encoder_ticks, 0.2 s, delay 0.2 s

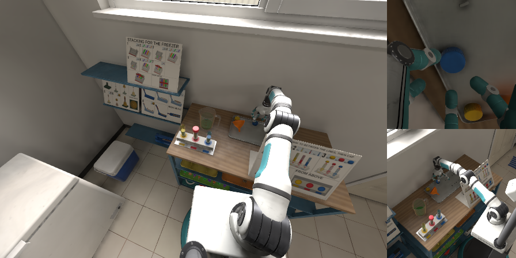R joints 15 71 40 0 69 -112, 774 -190 65, 0 0 -100, -11 99 0, 53, tips 0 -35 147, 109 -35 132, 20 28 147, -20 28 147, -43 -14 147. Torso joints 740. Base. Camera 18 198 819, 60 10 -79, 16 -99 0
2219,2853,2505,2051,2834,777,53,0,-35,147,109,-35,132,20,28,147,-20,28,147,-43,-14,147,740,0,0,2048

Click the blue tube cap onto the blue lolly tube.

2218,2887,2502,2052,2803,778,53,0,-34,147,109,-36,131,20,27,146,-20,28,147,-44,-14,147,740,0,0,2048
